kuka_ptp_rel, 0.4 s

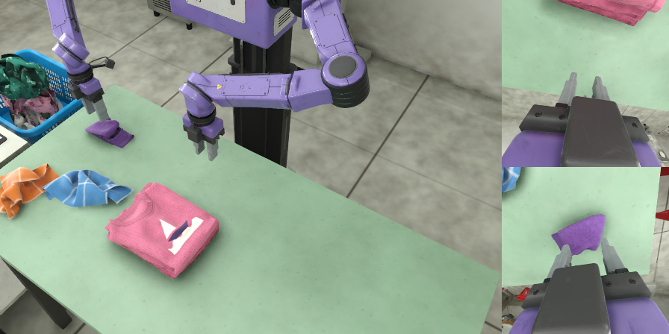R joints 80 68 71 116 -83 -69 78, 414 -253 879, 3 15 -99, -16 -98 -15, 58. L joints 80 50 77 121 -79 -91 101, 391 145 922, 0 0 -100, 0 -100 0, 32. Torso joints 842. Base. Camera 1020 705 1835, -54 -36 -76, -55 84 0

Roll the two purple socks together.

R: PTP_REL {A1 -2.83, A2 4.10, A3 0.18, A4 -2.61, A5 4.75, A6 9.98, A7 -13.42}
R: GRIP(57.6)
